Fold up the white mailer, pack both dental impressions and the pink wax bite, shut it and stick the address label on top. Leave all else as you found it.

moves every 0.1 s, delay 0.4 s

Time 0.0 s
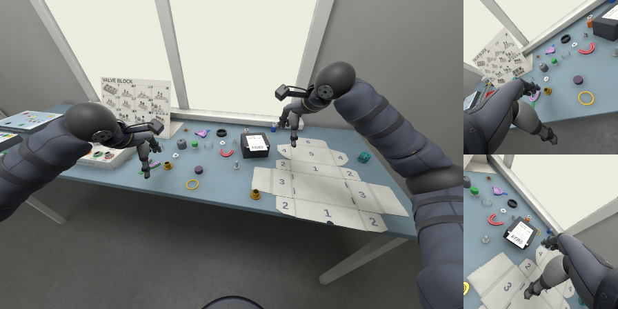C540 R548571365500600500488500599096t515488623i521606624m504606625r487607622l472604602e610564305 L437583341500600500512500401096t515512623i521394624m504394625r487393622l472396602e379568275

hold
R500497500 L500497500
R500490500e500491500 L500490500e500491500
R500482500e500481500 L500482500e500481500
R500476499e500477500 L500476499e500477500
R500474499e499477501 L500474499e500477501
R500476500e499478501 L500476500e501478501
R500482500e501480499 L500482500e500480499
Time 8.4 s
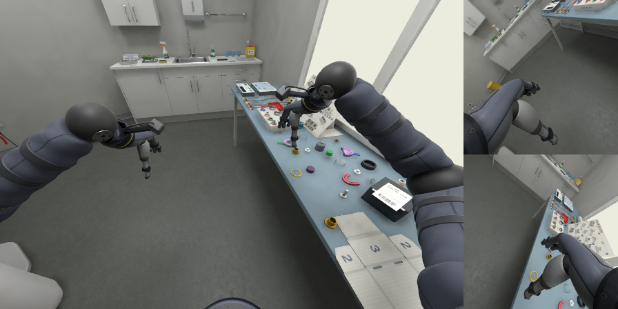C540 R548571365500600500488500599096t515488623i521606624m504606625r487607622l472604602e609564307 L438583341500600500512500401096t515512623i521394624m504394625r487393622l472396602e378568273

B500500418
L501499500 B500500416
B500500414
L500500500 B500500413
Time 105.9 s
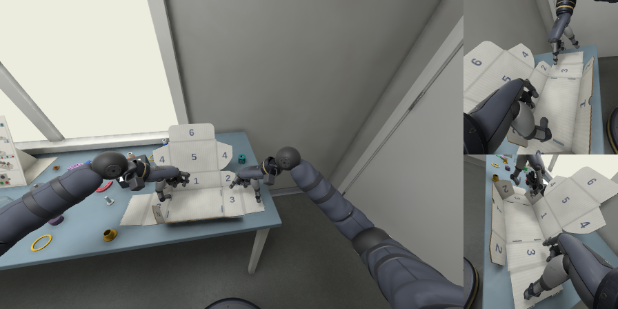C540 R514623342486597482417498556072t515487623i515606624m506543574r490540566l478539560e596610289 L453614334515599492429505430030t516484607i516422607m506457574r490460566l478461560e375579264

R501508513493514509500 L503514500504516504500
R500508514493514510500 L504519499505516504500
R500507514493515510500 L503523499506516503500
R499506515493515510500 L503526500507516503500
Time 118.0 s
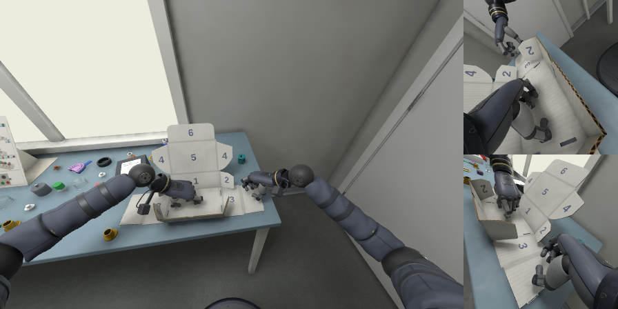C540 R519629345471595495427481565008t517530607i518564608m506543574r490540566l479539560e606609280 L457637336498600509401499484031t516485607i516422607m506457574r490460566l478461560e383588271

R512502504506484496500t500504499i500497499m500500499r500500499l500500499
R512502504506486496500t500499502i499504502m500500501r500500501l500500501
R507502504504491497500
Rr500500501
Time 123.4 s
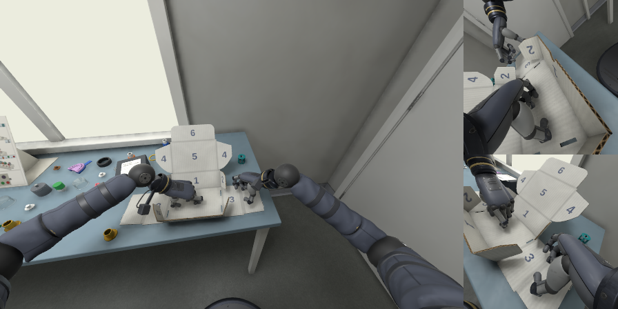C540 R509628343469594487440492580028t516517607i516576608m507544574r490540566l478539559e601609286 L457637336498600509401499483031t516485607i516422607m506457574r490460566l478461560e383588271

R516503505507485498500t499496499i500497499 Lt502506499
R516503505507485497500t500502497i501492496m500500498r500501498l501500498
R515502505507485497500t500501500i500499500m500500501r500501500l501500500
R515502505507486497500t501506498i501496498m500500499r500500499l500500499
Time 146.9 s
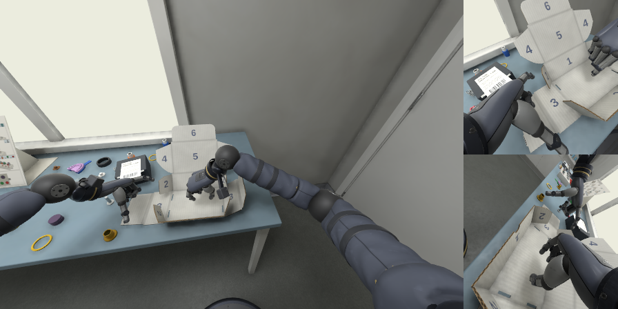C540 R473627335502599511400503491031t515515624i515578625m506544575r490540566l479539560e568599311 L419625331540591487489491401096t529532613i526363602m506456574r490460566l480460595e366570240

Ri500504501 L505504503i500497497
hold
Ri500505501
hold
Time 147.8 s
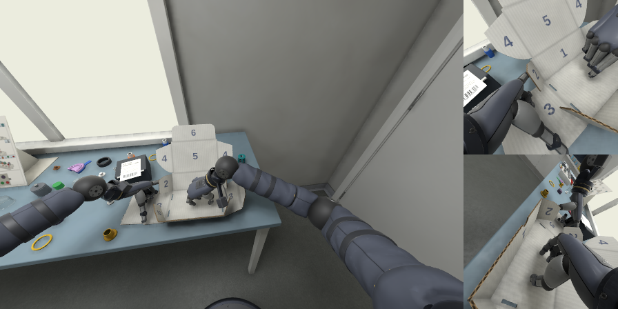C540 R471632336499599512400501491030t514515624i514576625m506544575r490540566l479539560e567602310 L426634336535593485480492402096t529532613i527357597m506456574r490460566l480459598e369577249

hold
Ri501509501
Ri501510501 L503501502
L508501503500501499500
Ri501511501 L513501504499502499500
Rt502499500 L514501504499503500500
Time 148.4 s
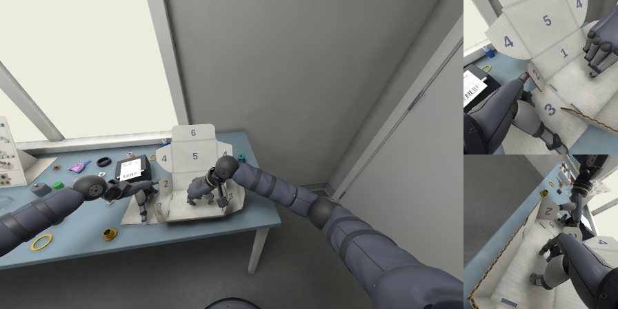C540 R471632336499599512400500491030t515515625i515576625m506544575r490540566l479539560e567602310 L425634337535593485480492402096t529532613i527357597m506456574r490460566l480459598e369577249

Ri501512500 L510501500501503499500
L505499494503503497500i503499500
Ri500513500 L505498488503501496500i509501502
L507498485503498496500
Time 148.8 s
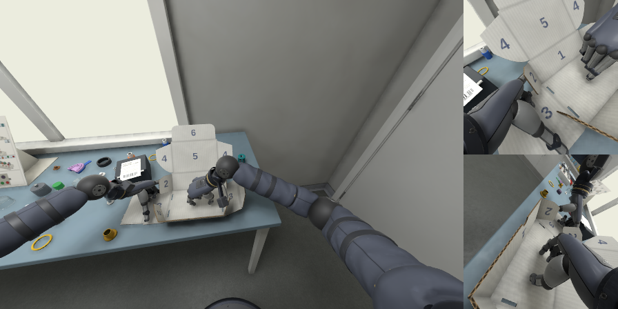C540 R471632336499599512400500491030t515515625i515576626m506544575r490540566l479539560e567602310 L429634337535592484478492403096t529532613i526357597m506456574r490460566l480459598e369578251

Ri500514501 L507500487503497497500i509503503
L506501493i510500499
L504501498i510498496
Ri500515501
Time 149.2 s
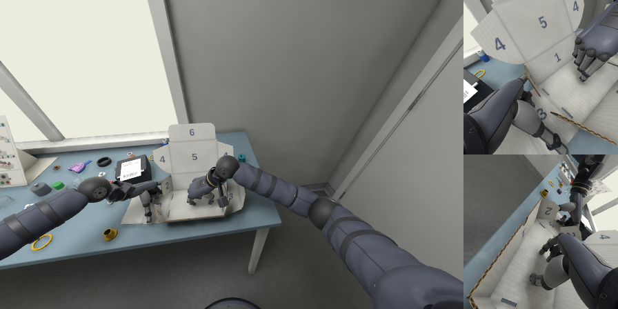C540 R471632336499599512400500491030t515515624i516577625m506544575r490540566l479539560e568602310 L431633335538592487477495403096t529532613i523355595m506456574r490460566l480459598e369578249

Li510500498
Ri499516500 L506500500500499498500i510502501
Rt501498500 L512501500501492495500i509504504
Ri499517500 L516501499501487493500i509505505
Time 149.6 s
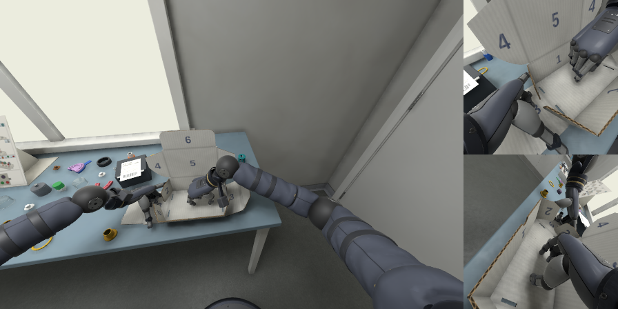C540 R471632336499599512400500491030t515515624i515577625m506544575r490540566l479539560e568602310 L433633331541591490481498402096t529532613i526355594m506456574r490460566l480459598e368576245

L518500499501486492500i508504505
Rt502498500 L516499500500490490500i508504505
Ri500518500 L512497501500496486500i508504505
L508496502500501483500
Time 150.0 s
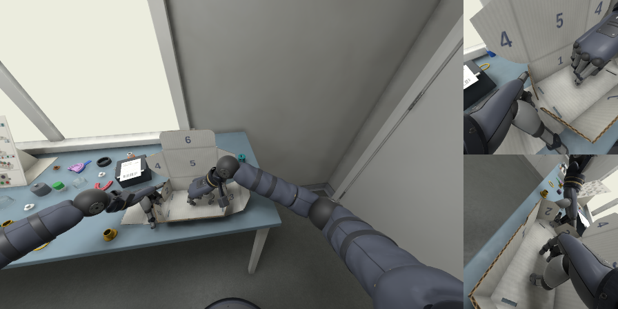C540 R472632336499599512400500491030t515515624i515577625m506544575r490540566l479539560e568602310 L435633331546589495491499400096t529532613i527356596m506456574r490460566l480459598e368577244

L507495503500503482500i508504503
Ri500519500 L506494504500503482500t504498501i510498497
L506494504500502482500
Ri500520499 L506494505501502482500t504498501
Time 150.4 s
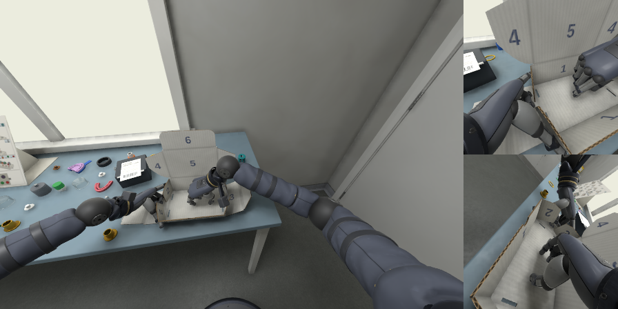C540 R472632336499599512400500491030t515515624i515577625m506544575r490540566l479539560e568602309 L440632332564577502506498400096t526532613i527357597m506456574r490460566l480459598e368578241

L505497505501501483500i507497495
Rt501497501i500520499 L506500504501501483500
L507504504501500484500t505500500i492499499e512528494
Rt500503500i500500501m500500499r500500499l500500499 L506506503501499488500t503499501i490500500l499499500e510522495
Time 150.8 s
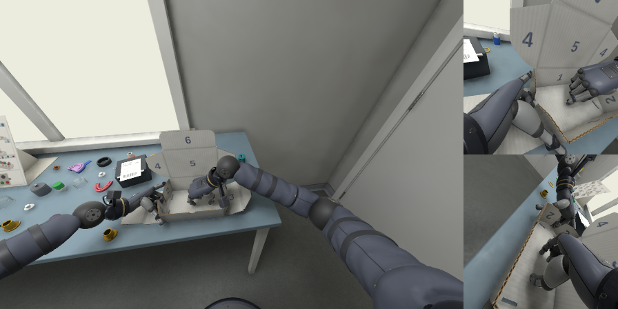C540 R472632336498599512400500491030t515515624i515577625m506544575r490540566l479539560e568602309 L441630333580561501505496400096t527532613i530355595m506456574r490460566l480459598e367579240

Rt501512499i501481500m500500498r500500498l500500498 L505506503500499494500t504498501i490501502l497497500
Rt502524496i503468497m500500497r500500497l500500497 L505507502t504497501i498504504l496496501
Rt504535492i505458493m500500497r500500497l501500497 Li501504505l494496502
Rm500500497r500500497 Li505505506l493495504
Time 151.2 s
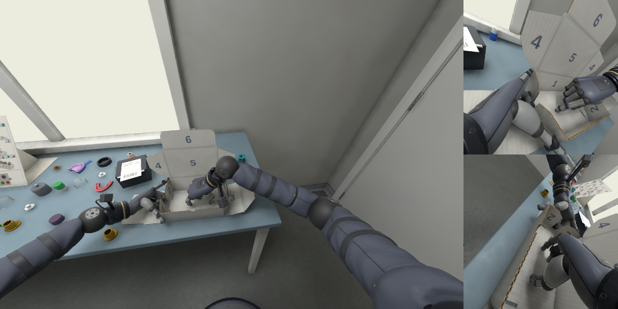C540 R472633336500599512400501491039t514513624i514591625m506544574r490540566l479539560e568602310 L443628334592540502503499400096t525533613i527353592m506456575r490460566l482460596e372591237

Rt499481503i501506501m500500502r500500502l500500502
Ri499522504r500500502l500500502 L500508501497499497500t504498501i502502502l495502502
Rt498471506i498531506 Lt504497502l496504501
Rt499473504i498530504m500500502r500500502l500500501 Lt504494504i499505506l497506500
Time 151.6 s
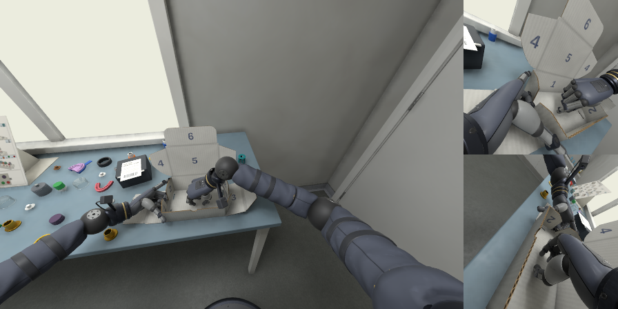C540 R471633336498599512400500491000t516540619i515566623m507544571r490540563l479539557e567602310 L444628334592539503503500400096t527533613i525355595m506456575r490460566l484457596e372591237

Rt500476502i498529502l500500501 Lt505490506i499504505l497506498
Rt500479501i498530501r500500501 Lt505487506l497505497
Rt501485500i498530500 Lt504487505l496501498
Rt501496500i498531500 Lt504490504l495497501
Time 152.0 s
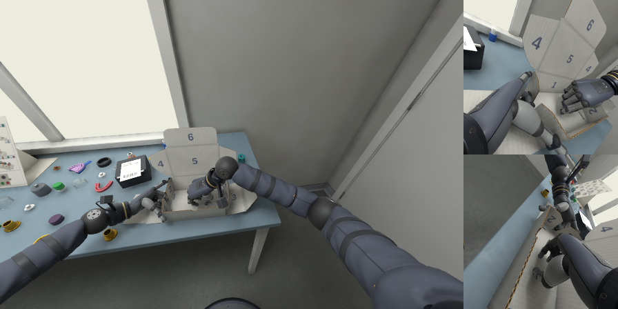C540 R471633336500599512400501491017t515523623i517567623m507544574r490540565l479539559e567602310 L443628335592539503504500400096t529532613i527358598m506456575r490460566l484458598e372592237

Rt500508500i498532499 Lt504492504l495496501
Rt500511500i498531499 Li500502502l495496501
Rt500510500i499528498
Rt500510500i500519498
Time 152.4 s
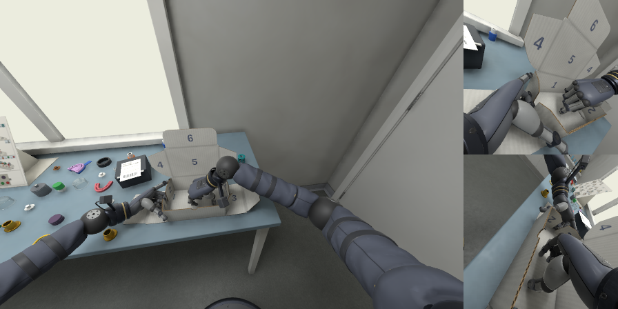C540 R472633336499599512400501491039t515503624i516571624m507544575r490540566l478539559e567602310 L443628335592539503503500400096t530528615i526359600m506456575r490460566l484461596e372592237

Rt502513501i501490502
Rt502516500i501483502
Rt502516500i501478502
Rt503517500i502476502
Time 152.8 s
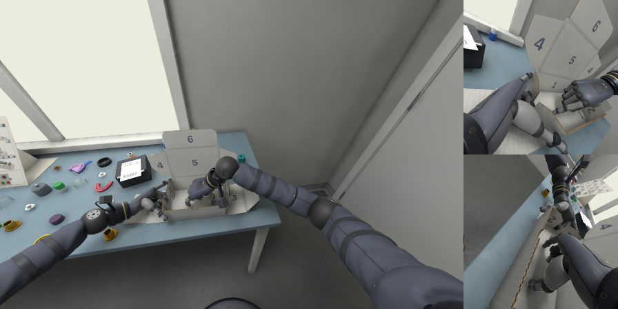C540 R472633336501599512400503491053t514505624i514601623m507544575r490540566l478539559e567602310 L444628334592538503503499400096t530527616i526360600m506455575r490460566l483459595e372592237

Rt503517499i503475501 Lt507504497i500499500m500500501l496500503
Rt503517499i503475500 Lt512507494
Ri503476499 Lt515506493i500501501
Rt503512499i503477499 Lt514505493i500501501l495500503
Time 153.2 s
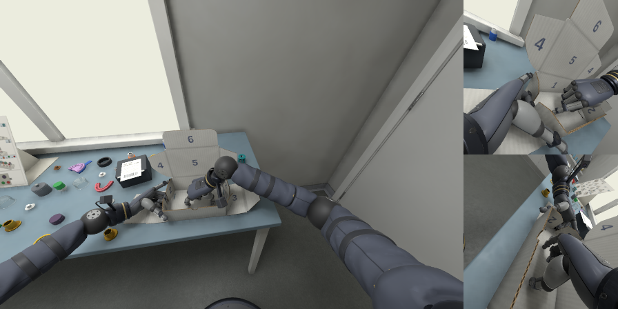C540 R471633336501599512400502491044t514510624i513593624m507544575r490540566l478539559e567602310 L444628334592538503504499400096t530527616i526360601m506455575r490460566l483459595e372592237

Ri503480498 Lt512503493m500500499l494499503
Rt503507499 Lt511501494l494498503
Rt503504499i503484498 Lt510499496l494498501
Rt502501500 L501508499
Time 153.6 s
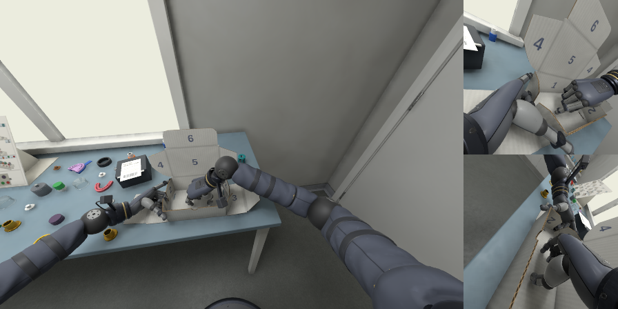C540 R471632336499599512400500491028t515519624i514580625m507544575r490540566l478539559e567602310 L444628335592539503504500400096t544533610i526359600m506455576r490460566l484458597e372592237

Rt502499500i503490499
Rt501498501
Rt501497501i502492500
Rt501495501i502493500
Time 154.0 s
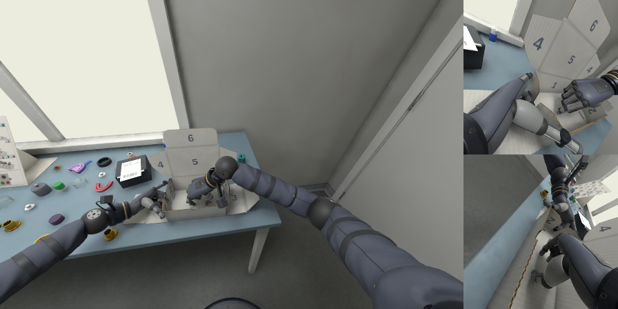C540 R471632336499599512400500491021t516523623i515574625m507544575r490540566l478539559e567602310 L444628335592539503504500400096t554534604i526359600m506455575r490460566l484457598e372592237

Rt501494501i502494500
Rt501492501i502495500
Rt500491501i501496500
Rt500490501i501498500
Rt500488501i501499500
Rt500487501i502500501
Rt500486501i502501501
Rt500486501i502501501
Ri501502501
Ri501503501 Lt490497507l496502499
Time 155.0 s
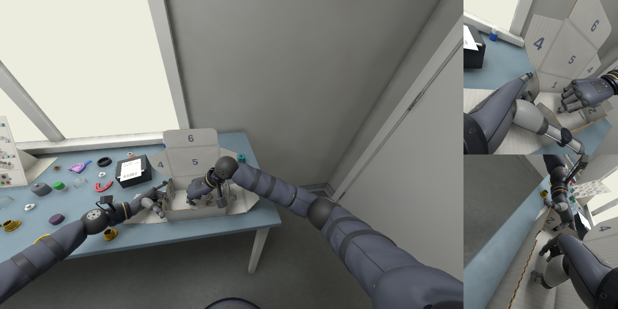C540 R471632336499599512400500491023t516521624i515574625m507544575r490540566l478539559e567602310 L444628334592539504504499400096t556534604i526359600m506455575r490460566l484457598e372591237

Ri501504501 Lt477494512l496502498
Lt480494510l496502498
Rt500495500i501505501 Lt494498503i500502502
Rt500497500i501506501 Lt507501498i498503503l496500501
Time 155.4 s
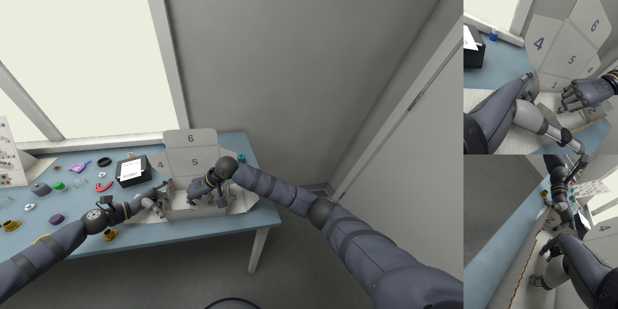C540 R471632336499599512400500491032t515512625i515574625m507544575r490540566l478539559e567602310 L444628334592539504504499400096t554534605i526359600m506455575r490460566l483457598e372591237

Lt513500497i497503503l495499502
Rt500499500i501506501 Li496503503l494498504
Rt500500499i501507501
Rt500501499
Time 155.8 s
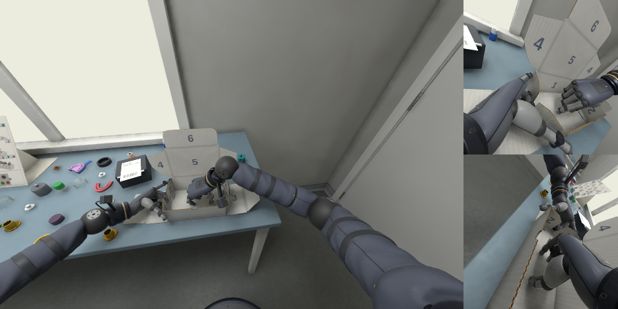C540 R471632336499599512400500491034t515510625i515575625m507544575r490540566l478539559e567602310 L444628335592539503504499400096t538531613i525359600m506455575r490460566l484459595e372591237

Rt500502500i501508501
Rt500503500 Lt503499500l496502499
Rt500503500 Ll496502498
Rt500504500i501508500
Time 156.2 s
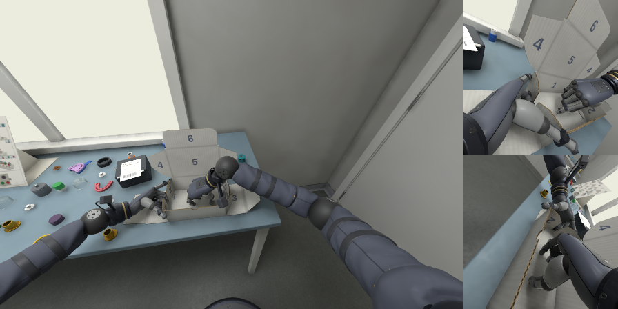C540 R471632336499599512400500491035t515510624i515576625m507544575r490540566l478539559e567602310 L444628335592539503504500400096t547530611i521360601m506455575r490460566l484457598e372592237

Lt501502499l496500499
Rt500505500i501508501 Lt500502499i501502502l496498501
Ri501508501 Ll495497502
Rt501505500
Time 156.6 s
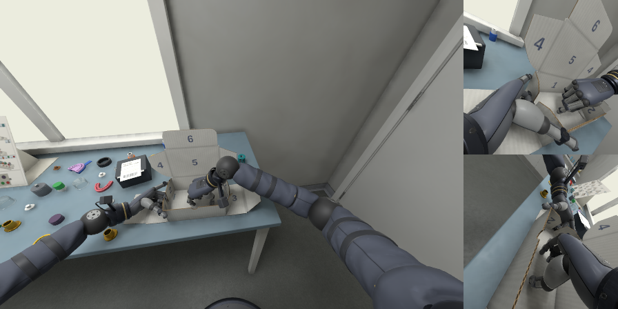C540 R471632336499599512400500491034t515511624i515577625m507544575r490540566l478539559e568602310 L443628334592539503504500400096t549528613i521361602m506455575r490460566l483459596e372592237

Rt501505500
Rt501501501i501512501
R500512500499500498500t501491501i502523500
R500508500499500499500t501487500i502527498
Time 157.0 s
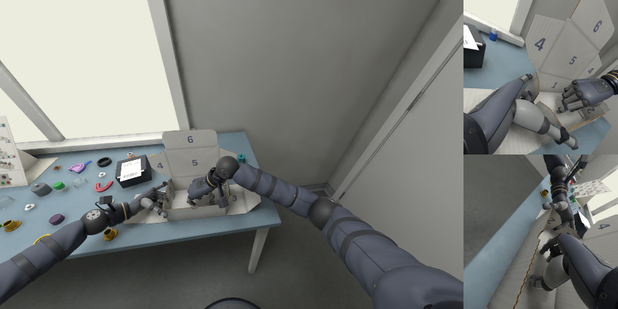C540 R471632336499599512400500491033t515513624i515578625m507544575r490540566l478539559e568602310 L443628334592538503504499400096t548527613i521361602m506455575r490460566l483458596e372592237

R499505500t501485500i502528497
R500499501500500499500t501487499i500508498 Lt501499500l496501502
R504481503499503500500t502489499i498492501 Ll496502502
R508460504497506499500t501497499i498488502
R513452505495511499500t500503500i499491501 Ll497500502
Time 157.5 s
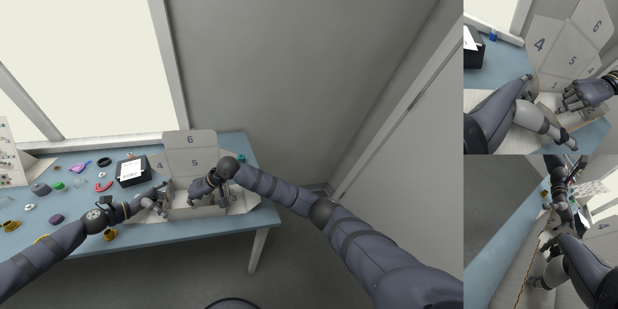C540 R471632336498599512400500491045t514509625i516595626m507544575r490540566l478539559e568602310 L443628334592539503504499400096t547528613i521361602m506455574r490460566l484457596e372591237

R518455506494515501500 Lt499498502l497498502
R520467506495517503500t499503500
R519480505496517503500
R517491504497518503500t500501500
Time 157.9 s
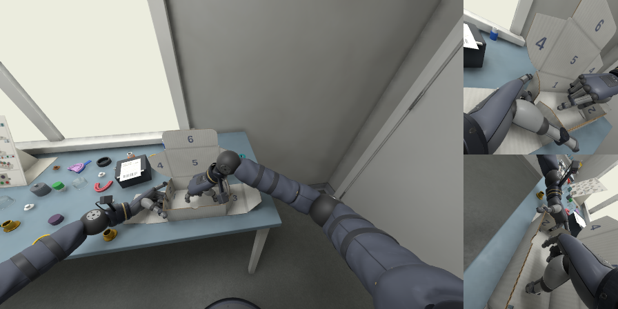C540 R474621336501600509400501497058t516497624i515595625m507544575r490540566l478539559e569597312 L444628334592538503504498400096t549529612i522362603m506455574r490460565l482459597e372591236

R516498504497518503500
R516501504497518503500
R516501504498518503500
R515501504498518503500
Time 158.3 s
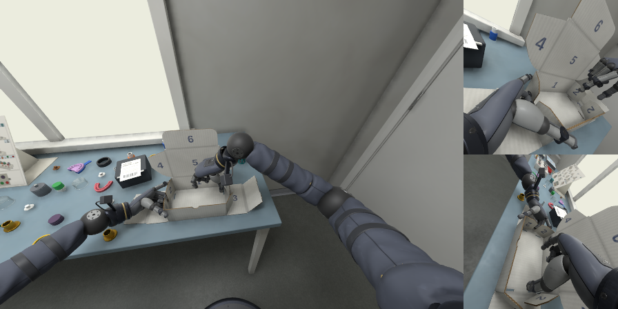C540 R481609337499600503402498519053t515500624i515593625m507544575r490540566l478539559e574595313 L444628334592538503504499400096t548526614i522362603m506455574r490460566l483458598e372591237

R515501504497518503500
R516501503497518502500
R516502503498518502500
R516501503498518503500
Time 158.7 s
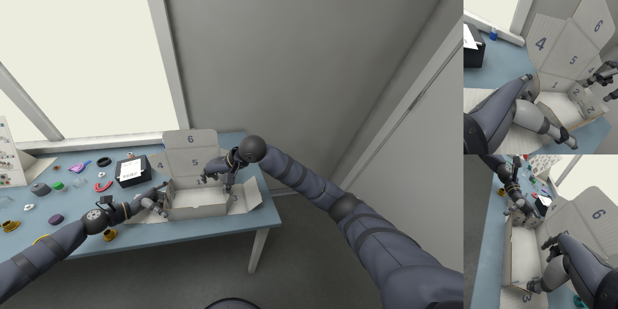C540 R487609339495600500410495544053t515500624i515593625m507544575r490540566l478539559e581597309 L444628334592538503504499400096t548526614i522362603m506455574r490460566l483458598e372591236

R516501503498518503500
R515502504498518503500
R514505504498518503500
R511510503499518503500e506507491
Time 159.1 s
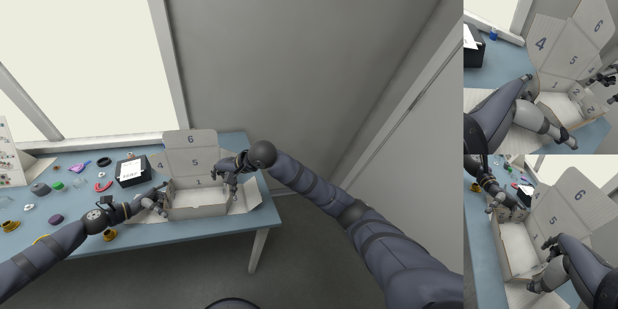C540 R495609340489599499428493569053t515500624i515593625m507544575r490540566l478539559e587600305 L444628334592538503504499400096t548527613i522362603m506455574r490460566l483458598e372591237

R508515503499518503500
R506520503500518503500
R504523504500518503500
R501524503500517504500
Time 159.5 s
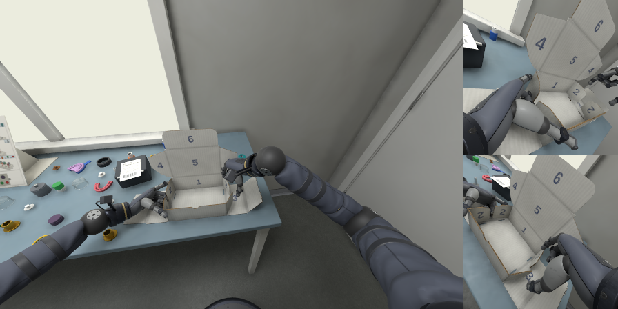C540 R501610341484599499449492586053t515500624i515593625m507544575r490540566l478539559e590603301 L444628334592538503504499400096t548527613i522362603m506455574r490460566l483458598e372591237

R496522502500515505500
R487518500500509506500
R477513499499504508500
R472509498499501508500
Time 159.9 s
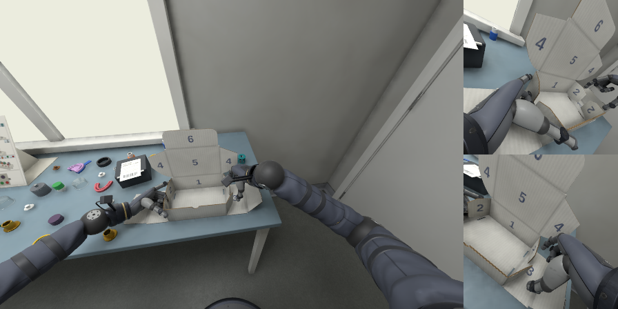C540 R503618342480598504474491596053t515500624i515593625m507544575r490540566l478539559e589609295 L444628334592538503504499400096t548527613i522362603m506455574r490460566l483458598e372591237

R470505497499500507500
R469504497499499506500
R469502497499499506500t504500501i501500501e481505502
R479501497t505499501
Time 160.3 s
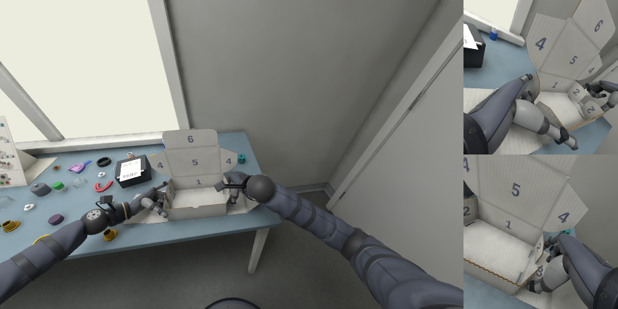C540 R497624342470595506487490599053t513501624i515593625m507544575r490540566l478539559e583615292 L444628334592538503504499400096t548527613i522362603m506455574r490460566l483458598e372591237

R493499499t504498500
R504492500501499500500t502498500
R509482501501497499500t500504500i500495500m500500499r500500499
R507471501500495497500t499511500i500489500m500500497r500500497l501500497
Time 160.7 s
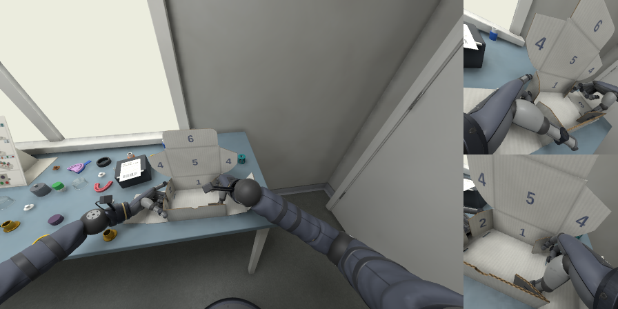C540 R484625340462592504487490599051t514502625i515592626m507544575r490540566l478539559e576618292 L444628334592538503504499400096t548527613i522362603m506455574r490460566l483458598e372591237

R502465501500493495500t500515500i501485500
R499469500501489494500t500508500i501493500m500500497r500500497
R500478500502486495500t499489499i499511499m500500502r500500502l500500502
R501486501502484495500i499515499r500500502l500500502
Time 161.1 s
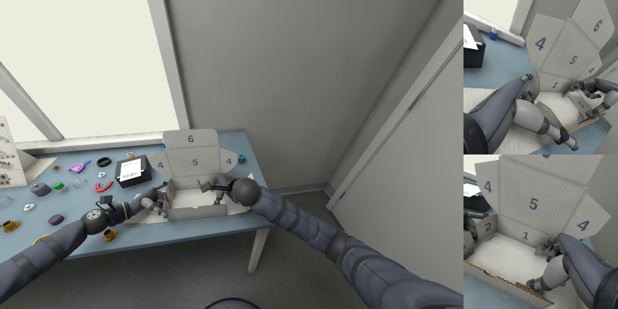C540 R485622340462593504485489598050t516502625i515591626m507544574r490540566l478539559e577617293 L444628334592538503504499400096t548527613i522362603m506455574r490460566l483458598e372591237

R502491501502483495500
R501494501502482495500r500500501l500500501
R501494501502481496500
R501493501502481495500
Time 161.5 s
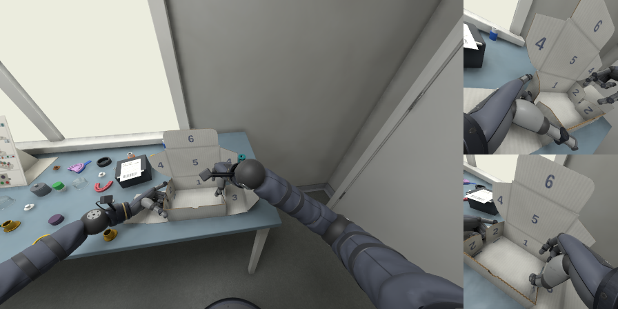C540 R486609340469595501470489595035t516512625i516582626m507544572r490540563l479539557e576609301 L444628334592538503504499400096t548527613i522362603m506455574r490460566l483458598e373591237

R501494501502481495500
R501494500502481495500
R501494500501482496500
R501494501501482496500
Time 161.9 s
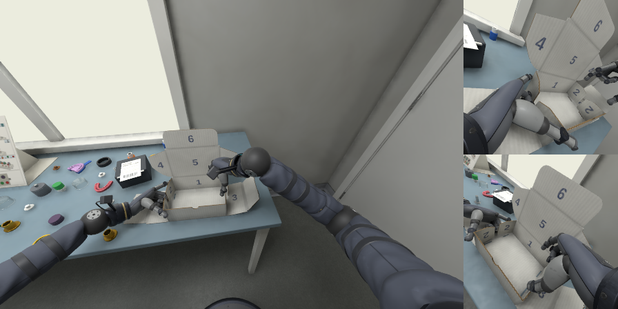C540 R487606340476597497446489583052t515501624i515593625m507544574r490540566l479539559e579604305 L444628334592538503504499400096t548527613i522362603m506455574r490460566l483458598e372591237

R501493501502482495500
R501493500502481495500
R501494500502482495500
R501497500501488497500
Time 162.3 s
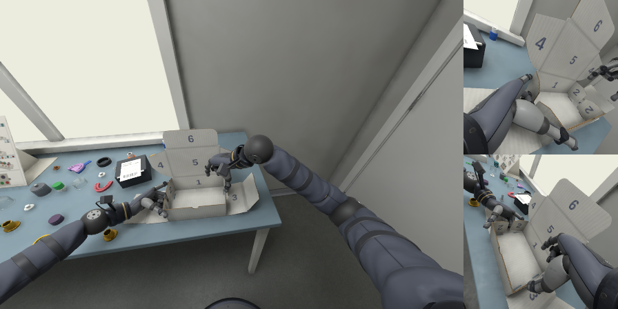C540 R488603339485599495424492565053t515501624i515593625m507544574r490540566l479539559e581598308 L444628334592538503504499400096t548527613i522362603m506455574r490460566l483458598e372591237

R500499501
hold
hold
hold
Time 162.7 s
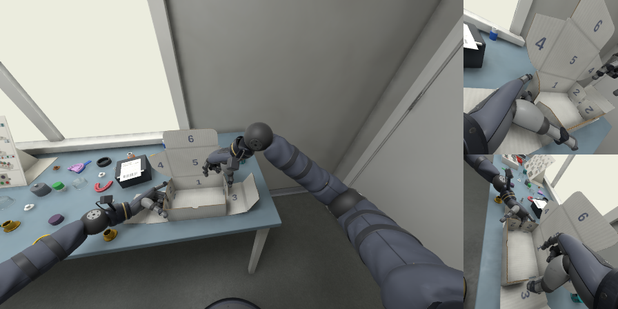C540 R489600339493600495409496542053t515501624i515593625m507544574r490540566l479539559e580593312 L444628334592538503504499400096t548527613i522362603m506455574r490460566l483458598e372591237

hold
hold
R500501502
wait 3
R512500503502493501500t500509500i500491500
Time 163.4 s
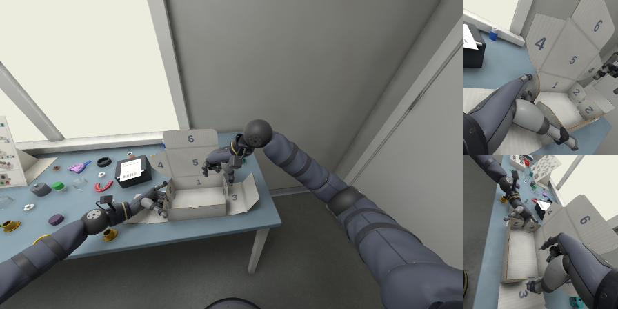C540 R489600339494600495408497538053t515501624i515593625m507544574r490540566l479539559e580593312 L444628334592538503504499400096t548527613i522362603m506455574r490460566l483458598e372591237

R525499506504485502500t500514500i500487500
R532499508505482503500t500513500i500487500
R533499508504483504500t500504500i500496500
R537502508503485505500t501513499i501487499m500500498r500501498l500500499
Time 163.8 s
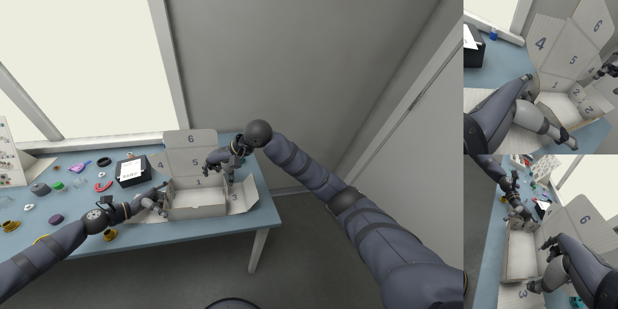C540 R489600339494600495407496537052t515501624i515593625m507544574r490540566l479539559e580593312 L444628334592538503504499400096t548527613i522362603m506455574r490460566l483458598e372591237

R542504508503489506500t500503500i500497500m499500500r500500501l500500501
R548507507502493508500t501500500i500498500m500500501r500500501l500500501
R552510507501496509500t500497501i500504501
R553513507500498510500
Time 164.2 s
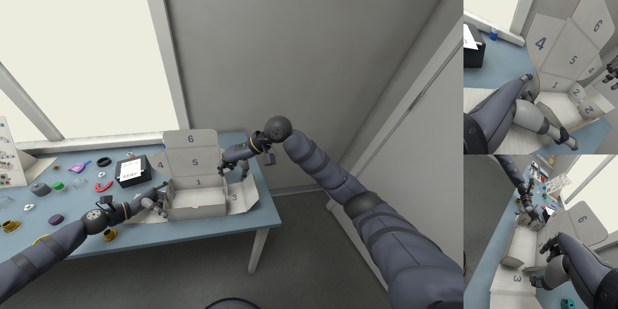C540 R503599342490599500401490513033t515514624i515580625m507544574r490540566l479539559e589592308 L444628334592538503504499400096t548527613i522362603m506455574r490460566l483458598e372591237

R549516506500498511500i500501500
R537525505500499513500
R523535504500499515500
R508540502500499514500
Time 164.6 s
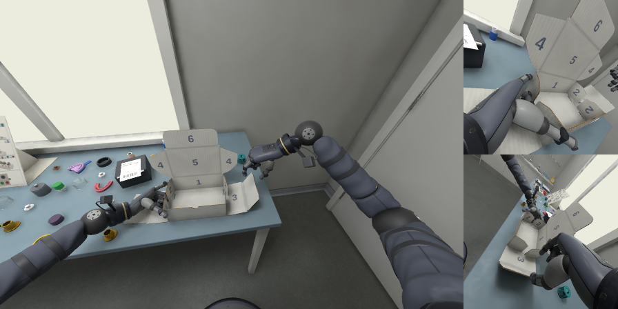C540 R523602346477597501403477503028t515517624i515577626m506544574r490540566l478539560e604595298 L444628334592538503504499400096t548527613i522362603m506455574r490460566l483458598e372591237

R497539500500500511500
R485528499
R477515498500500499500
R473503498501500499500
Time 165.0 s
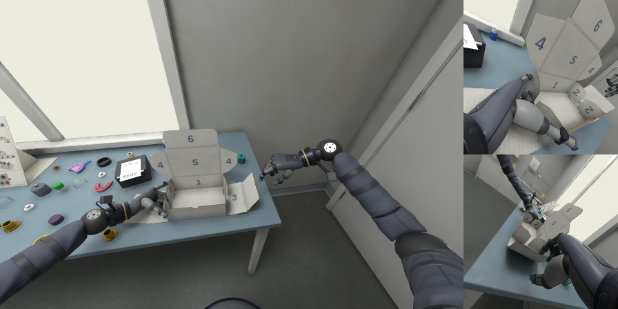C540 R536613347458591500409458502028t515517625i515577625m507544575r490540566l478539560e612600284 L444628334592538503504499400096t548527613i522362603m506455574r490460566l483458598e372591237

R473496498500500501500e492503506
R473491498500500503500e492502507
R474488498500500504500
R474486498
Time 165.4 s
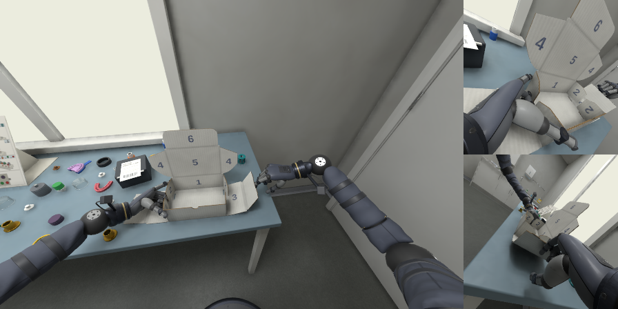C540 R529623346453588500412453501028t515517625i515577625m507544575r490540566l478539560e608607280 L444628334592538503504499400096t548527613i522362603m506455574r490460566l483458598e372591237

R474486498
R473488498
R472491497
R471495497i500502500
